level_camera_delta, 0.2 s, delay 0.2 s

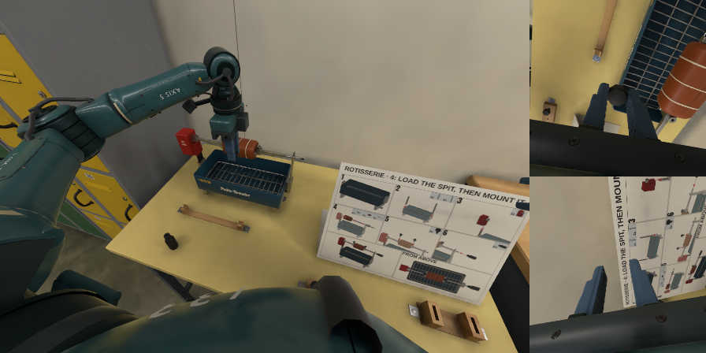R 428 232 200, 9 65 76, -7 76 -64, 30. L -85 316 421, 0 100 -2, 20 1 98, 23. Base. Head 18 44. Camera 593, 0 69 72, 100 0 0

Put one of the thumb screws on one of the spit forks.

R500500500 L454481591501468501477 B500500500 E500500
